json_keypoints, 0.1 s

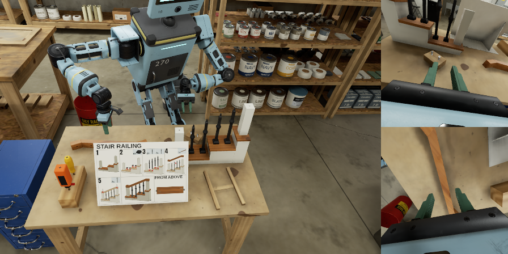R 288 -487 148, 1 -1 -100, 82 -57 1, 52. L 336 -4 114, 83 -45 -32, -48 -88 -1, 32. Base. Camera 1325 -729 1058, -60 46 -66, 56 82 7
{"right": {"points": [287.4, -486.4, 268.2, 258.7, -466.6, 147.8, 318.1, -507.6, 148.6]}, "left": {"points": [235.7, 50.2, 152.3, 323.2, -26.8, 113.5, 348.2, 19.2, 113.9]}, "base": [0.0, 0.0, 0.000]}

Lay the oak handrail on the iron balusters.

{"right": {"points": [287.5, -486.6, 245.2, 258.4, -465.7, 125.1, 317.8, -506.8, 125.3]}, "left": {"points": [235.9, 50.0, 152.3, 323.5, -26.9, 113.5, 348.4, 19.1, 113.9]}, "base": [0.0, -0.1, 0.000]}
